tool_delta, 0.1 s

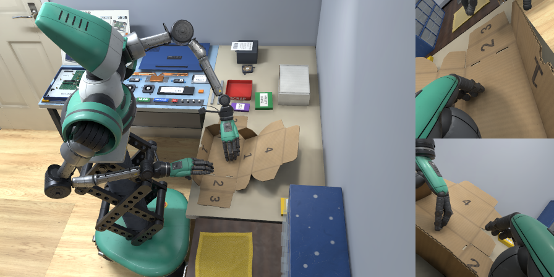R -144 1301 1040, 58 80 16, 81 -59 4, 96, tips 15 -12 123, 21 106 124, 4 106 125, -12 106 122, -28 104 102. L -31 1355 1202, 1 100 -2, -10 2 99, 96, tips 16 9 123, 21 -106 124, 4 -107 125, -13 -107 122, -28 -104 102. Base. Camera 2170, -6 73 68, 100 9 0

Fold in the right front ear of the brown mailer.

R500501501500499501499t500500500i500500500r500499500l500500500 L501503508497501500490t501498501i500500500m500509502 B500500500
